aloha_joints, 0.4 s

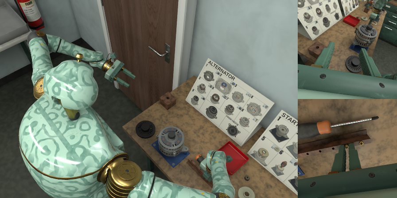R joints 73 55 -107 92 -124 67 24, 417 -344 47, 0 -1 -100, 0 -100 1, 8. L joints 117 76 -147 114 -164 -34 68, 410 238 271, 35 -86 -37, -93 -37 -1, 54. Torso joints 463. Base. Camera -71 -521 1283, 38 47 -80, 76 -65 -3
[2.039, 1.319, -2.572, 1.981, -2.866, -0.593, 1.186, 0.49, 1.266, 0.966, -1.874, 1.602, -2.159, 1.175, 0.427, 0.07, 0.463, 0.000, 0.000, 0.000]

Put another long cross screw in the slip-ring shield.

[2.038, 1.319, -2.572, 1.981, -2.866, -0.593, 1.186, 0.49, 1.346, 1.016, -1.867, 1.693, -2.166, 1.268, 0.414, 0.00, 0.463, 0.000, 0.000, 0.000]
